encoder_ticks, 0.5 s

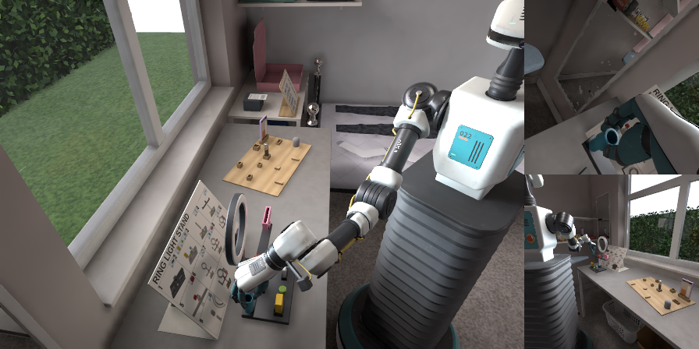R joints 50 -11 50 -32 -62 32, 710 -183 214, 13 -11 -99, 92 -36 16, 18, tips 8 29 126, 26 58 127, 7 65 129, -10 40 63, -21 39 56. Torso joints 451. Base. Camera 957 217 1002, -48 -61 -63, -76 64 -4
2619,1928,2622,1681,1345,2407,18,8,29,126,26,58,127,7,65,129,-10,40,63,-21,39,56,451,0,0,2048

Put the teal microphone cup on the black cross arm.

2616,1935,2580,1675,1383,2430,2,27,87,90,18,31,113,4,28,108,-10,41,57,-21,40,53,451,0,0,2048
